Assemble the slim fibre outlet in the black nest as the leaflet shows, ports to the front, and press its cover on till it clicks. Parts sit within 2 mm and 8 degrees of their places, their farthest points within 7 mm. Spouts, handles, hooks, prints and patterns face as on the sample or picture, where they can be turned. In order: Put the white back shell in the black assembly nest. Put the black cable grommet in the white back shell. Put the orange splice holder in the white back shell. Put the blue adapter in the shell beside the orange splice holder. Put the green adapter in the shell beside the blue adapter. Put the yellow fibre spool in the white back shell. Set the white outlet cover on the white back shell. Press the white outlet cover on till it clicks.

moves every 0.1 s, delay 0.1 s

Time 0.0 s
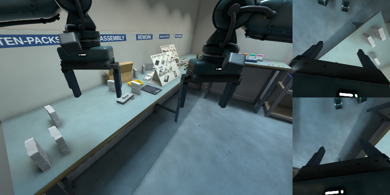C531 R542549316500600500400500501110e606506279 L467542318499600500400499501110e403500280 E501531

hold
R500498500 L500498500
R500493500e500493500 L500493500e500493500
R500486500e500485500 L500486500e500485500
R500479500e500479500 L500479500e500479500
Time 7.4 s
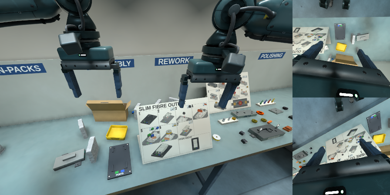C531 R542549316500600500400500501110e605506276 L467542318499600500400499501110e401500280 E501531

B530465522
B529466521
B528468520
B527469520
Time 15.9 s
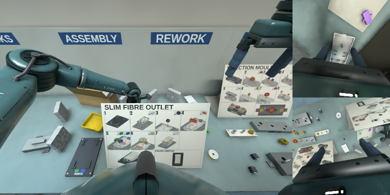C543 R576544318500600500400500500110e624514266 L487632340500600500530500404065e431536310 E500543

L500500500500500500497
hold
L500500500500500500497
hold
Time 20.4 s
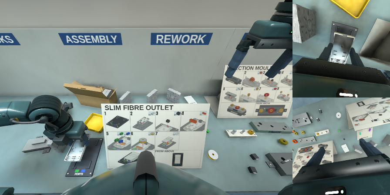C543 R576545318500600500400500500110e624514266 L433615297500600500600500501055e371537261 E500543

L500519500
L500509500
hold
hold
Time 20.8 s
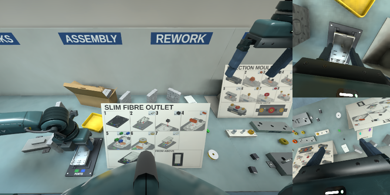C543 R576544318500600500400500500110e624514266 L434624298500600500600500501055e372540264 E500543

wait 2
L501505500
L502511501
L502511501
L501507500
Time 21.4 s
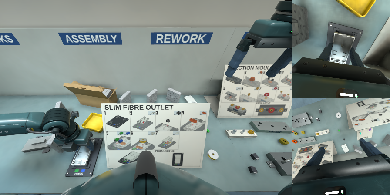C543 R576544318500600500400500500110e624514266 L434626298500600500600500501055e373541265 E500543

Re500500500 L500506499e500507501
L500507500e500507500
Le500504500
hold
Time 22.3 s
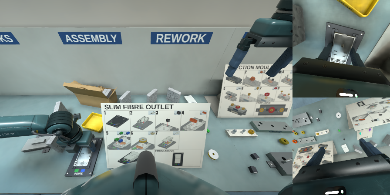C543 R576544318500600500400500500110e624514266 L434629298499600500600501501062e373543266 E500543

hold
L500499500
L500494500
L500487500
L500475501
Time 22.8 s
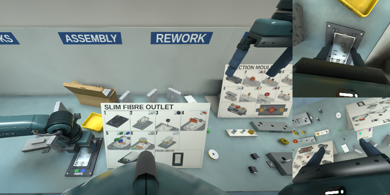C543 R576544318500600500400500500110e624514266 L434628298499600500600501501064e373542266 E500543

L501465503500498499500
L503458510500493499500
L505457518500487500497
L508460528500480500500
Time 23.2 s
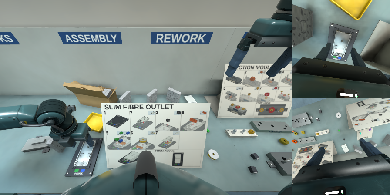C543 R576544318500600500400500500110e624514266 L435615300500600501600500505064e372539263 E500543

L510464536499475500497
L512466541499472499497
L512467543500470499500e519482529
L512468543501469500497e520479527
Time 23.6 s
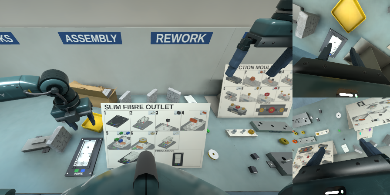C543 R576544318500600500400500500110e624514266 L438599313500600500592500538058e377533272 E500543

L512468543500469500500e522482527
L512468543500469500497e524485526
L512468544500469500500e526484525
L512468543500469500497
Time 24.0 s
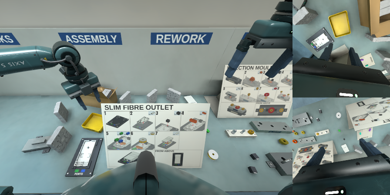C543 R576544318500600500400500500110e624514266 L444586332500600500566500575052e386526283 E500543

L511468542501470500500
L510471539501473500497
L509476533500477500500
L506483524500483500497
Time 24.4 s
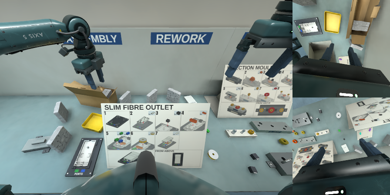C543 R576544318500600500400500500110e624514266 L448573349500600500529500596046e398520293 E500543

L504489515501489500500
L501495507501495500497
L500498502
L500500500500500500497
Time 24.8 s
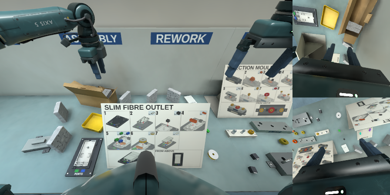C543 R576544318500600500400500500110e624514266 L450567356500600500511500599040e404518297 E500543

hold
L500500500500500500497
hold
L500500500500500500497
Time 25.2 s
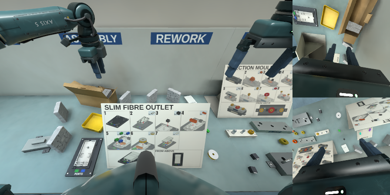C543 R576544318500600500400500500110e624514266 L450567356500600500511500599034e405518297 E500543

hold
L500500500500500500497 B499498494
B496494480
L501500500500501500497 B493488463
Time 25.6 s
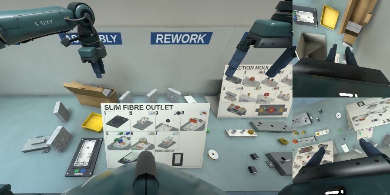C543 R576544318500600500400500500110e624514266 L451567356500600500511500599028e405518297 E500543

B490483448
B487479437
B486477432
B486478432
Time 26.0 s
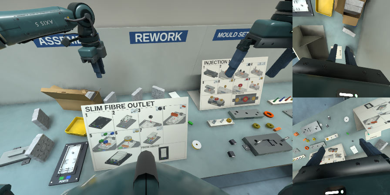C544 R576544318500600500400500500110e624514265 L451567356500600500512500599025e405518297 E500543

B488481439
B490484450
B493489466
B497495483
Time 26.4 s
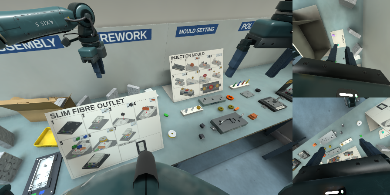C543 R576544318500600500400500500110e624514266 L450567357500600500512500599025e404518297 E500543

B501497489
B503494480
B504489462
B506485446
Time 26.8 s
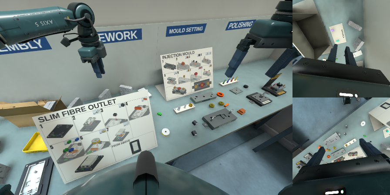C543 R576544318500600500400500500110e625514266 L451568357500600500511500599025e406518297 E500543

B507482435
B507480432
B507481434
B506483441
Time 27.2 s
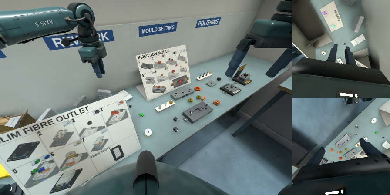C544 R576544318500600500400500500110e624514265 L451567356500600500512500599025e405518297 E500543

B505487454
B503492471
B501497488
hold
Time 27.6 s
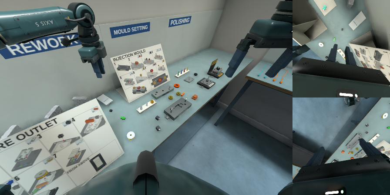C543 R576544318500600500400500500110e623514266 L450567356500600500512500599025e404518297 E500543

hold
hold
hold
hold
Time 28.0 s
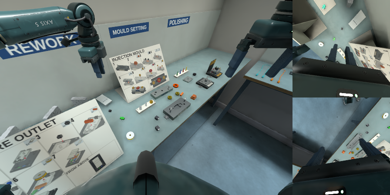C543 R576544318500600500400500500110e624514266 L450567357500600500512500599025e405518297 E500543

hold
L500506500
L500513500
L499525500
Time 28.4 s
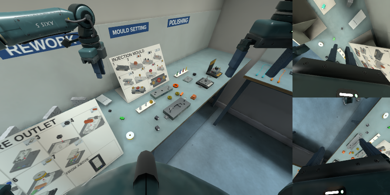C543 R576544318500600500400500500110e624514266 L451569357500600500512500599025e404518297 E500543

L499535501
L499545501
L499550501
L499553501
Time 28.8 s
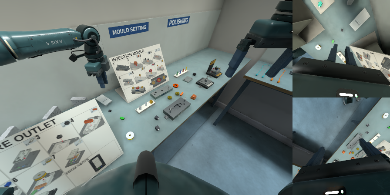C543 R576544318500600500400500500110e624514266 L450585357500600500512500599025e403524298 E500543

L500553501
L500552500
L499549500
L499542500
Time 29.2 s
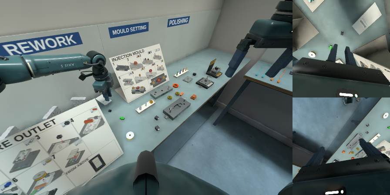C543 R576544318500600500400500500110e624514266 L450607357500600500512500599025e403534300 E500543

L499534501
L500522501
L501513500
L500505500
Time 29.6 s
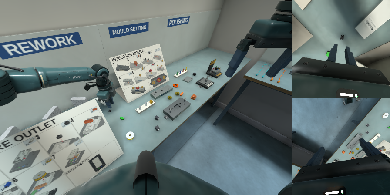C543 R576544318500600500400500500110e624514266 L450619357500600500512500599025e405541301 E500543

hold
hold
L500500500
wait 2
L498503500e501498502
L495507500500499501500
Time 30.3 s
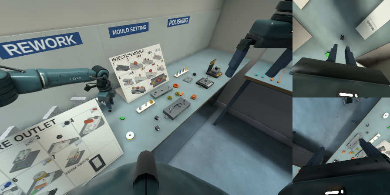C543 R576544318500600500400500500110e624514266 L450620357500600500512500599025e405542301 E500543

L491513501
L488518501500499500500
L490520500
L494518500500499500500
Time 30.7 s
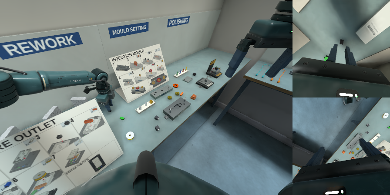C543 R576544318500600500400500500110e624514266 L447625357500600500510500599025e404543301 E500543

L498514500
L500509500
hold
hold
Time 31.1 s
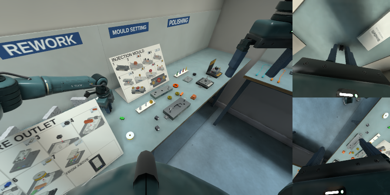C543 R576544318500600500400500500110e624514266 L445631357500600500510500600025e405547301 E500543

hold
L500500500500500500494
hold
L499500500500500500494
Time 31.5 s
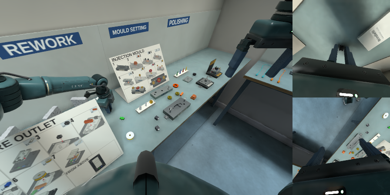C543 R576544318500600500400500500110e624514266 L445631357500600500510500600019e405547301 E500543

L499500500500500500494
L500500500500500500494
hold
L500500500500500500496
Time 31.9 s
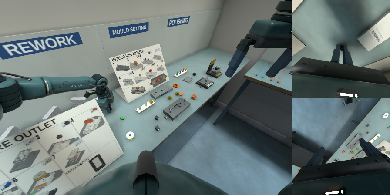C543 R576544318500600500400500500110e624514266 L445631357500600500510500600011e405547301 E500543

L500500500
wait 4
L500495500
L500487500
L500475500500499500500
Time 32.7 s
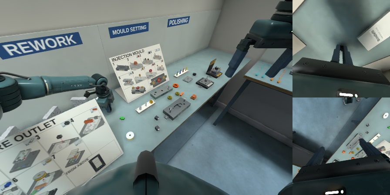C543 R576544318500600500400500500110e624514266 L445630357500600500510500600010e405546301 E500543

L500464500500498500500
L501455500500497500500
L501450500500496500500
L500452500500495500500
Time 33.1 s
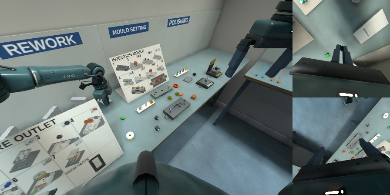C543 R576544318500600500400500500110e624514266 L445614357500600500506500600010e402540299 E500543

L500459500499495500500
L500471500499496499500
L500482500
L500492500500499500500
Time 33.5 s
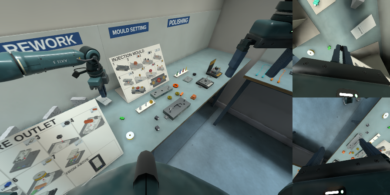C543 R576544318500600500400500500110e624514266 L445599357500600500500500600010e401532298 E500543

hold
hold
L500500500
B500500501
B501501507
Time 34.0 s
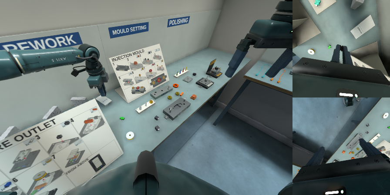C543 R576544318500600500400500500110e624514266 L445597357500600500499500600010e400531298 E500543

B503501517
B505502530
B506503542
B508504554
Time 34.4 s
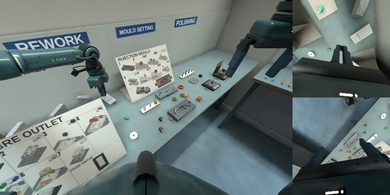C543 R576544318500600500400500500110e625514263 L445597357500600500499500600010e402531299 E500543

B510505563
B511505570
B511505575
B511506578
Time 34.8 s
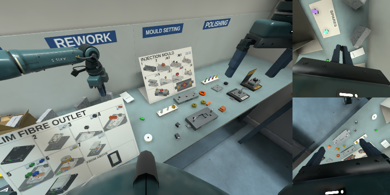C544 R576544318500600500400500500110e625514262 L445598357500600500499500600010e403531300 E500543

B512506580
B512506579
B511505575
B510505569
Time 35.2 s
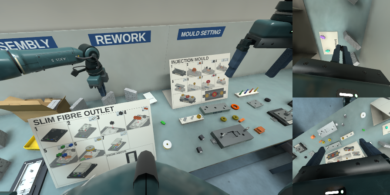C544 R576544318500600500400500500110e625514261 L445598357500600500499500600010e403531300 E500543

B510505562
B509504553
B507503542
B504502530
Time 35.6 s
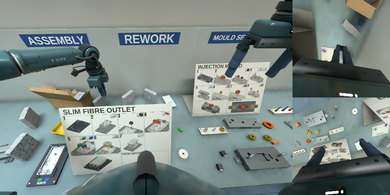C544 R576544318500600500400500500110e625514263 L445598357500600500499500600010e402531299 E500543

B502501518
hold
hold
hold
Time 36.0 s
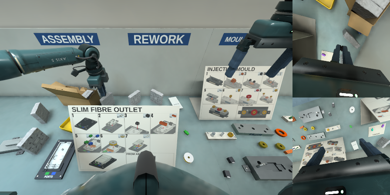C543 R576544318500600500400500500110e624514266 L445598357500600500499500600010e400531298 E500543

hold
hold
hold
hold
L497498495
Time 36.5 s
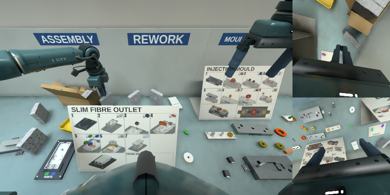C543 R576544318500600500400500500110e624514266 L445597357500600500499500600010e400531298 E500543

L492496490
L485493481
L478490473
L473487465
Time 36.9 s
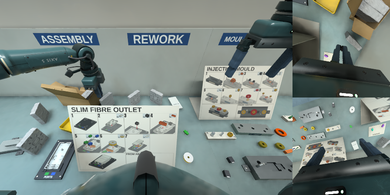C543 R576544318500600500400500500110e624514266 L441595352500600500499500600010e396530294 E500543

L470485461
L468484459
L467484458
L467484458
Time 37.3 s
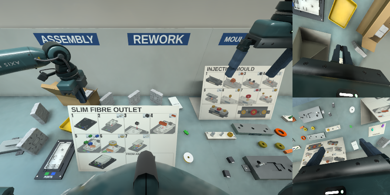C543 R576544318500600500400500500110e624514266 L428589336500600501499499600010e382529279 E500543

L467484458
L467484459
L468486459
L471492463
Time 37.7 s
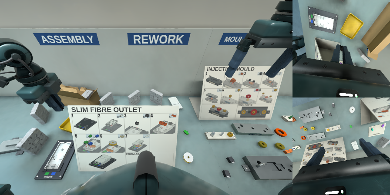C543 R576544318500600500400500500110e624514266 L414582318500600501499499600010e371532259 E500543

L475501468
L482516477
L488531485
L494544493
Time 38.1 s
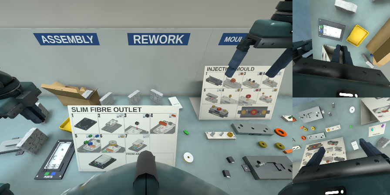C543 R576544318500600500400500500110e624514266 L405585306500600500499500600010e367539243 E500543

L497551498
L499554501
L500554501
L500549500
